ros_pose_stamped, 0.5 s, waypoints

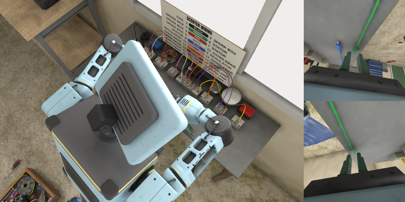R 396 -129 32, -1 -65 -76, 100 -1 0, 18. L 397 253 31, 0 65 -76, -100 1 0, 21. Base. Camera 84 -299 1189, 23 35 -91, 70 -71 -10
right_pose: {position: {x: 0.3961, y: -0.1286, z: 0.0323}, orientation: {x: 0.666, y: 0.662, z: -0.245, w: 0.242}}
right_gripper: {position: 0.0175}
left_pose: {position: {x: 0.3970, y: 0.2526, z: 0.0311}, orientation: {x: -0.660, y: 0.666, z: 0.246, w: 0.247}}
left_gripper: {position: 0.0211}
base: {forward: 0.0000, left: 0.0000, turn_left: 0.000}

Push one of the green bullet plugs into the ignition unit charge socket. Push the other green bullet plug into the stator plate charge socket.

right_pose: {position: {x: 0.3958, y: -0.1289, z: 0.0148}, orientation: {x: 0.666, y: 0.662, z: -0.245, w: 0.241}}
right_gripper: {position: 0.0176}
left_pose: {position: {x: 0.3967, y: 0.2532, z: 0.0129}, orientation: {x: -0.660, y: 0.666, z: 0.245, w: 0.247}}
left_gripper: {position: 0.0176}
base: {forward: 0.0000, left: 0.0001, turn_left: 0.000}
